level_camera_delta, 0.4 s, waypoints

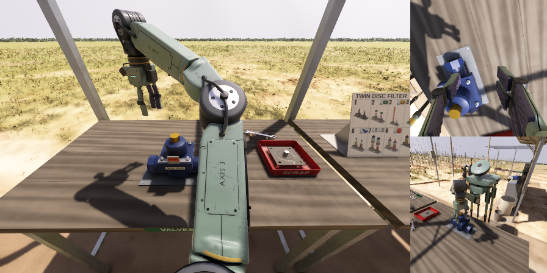R -211 216 496, 0 100 0, 30 0 95, 60. Base. Camera 465, 0 58 81, 100 0 0

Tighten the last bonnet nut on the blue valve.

done
